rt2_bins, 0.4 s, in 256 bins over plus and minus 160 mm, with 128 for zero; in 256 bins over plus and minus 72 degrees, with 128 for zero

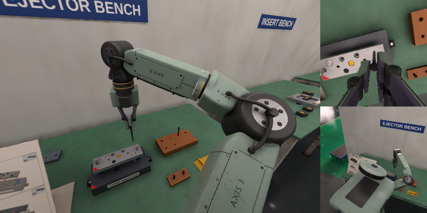R 626 -15 210, 0 -1 -100, -9 -100 1, 9. Base. Camera 243 -24 495, 84 -24 -49, -27 -96 0

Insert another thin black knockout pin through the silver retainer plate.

0 112 177 127 128 128 128 239 128 128 128
